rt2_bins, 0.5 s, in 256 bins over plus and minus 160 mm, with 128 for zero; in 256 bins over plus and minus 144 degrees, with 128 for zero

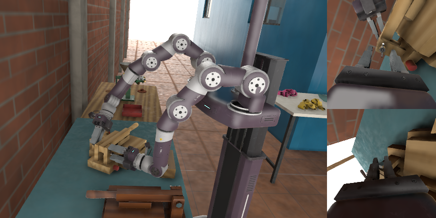R 596 -121 111, 41 57 -71, -47 -54 -70, 17. L 525 -35 102, 75 -67 -1, -17 -18 -97, 50. Base. Camera 676 906 683, -34 -87 -35, -94 32 10

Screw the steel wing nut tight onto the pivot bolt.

0 128 128 128 128 128 128 254 125 125 124 91 155 118 119 128 128 128
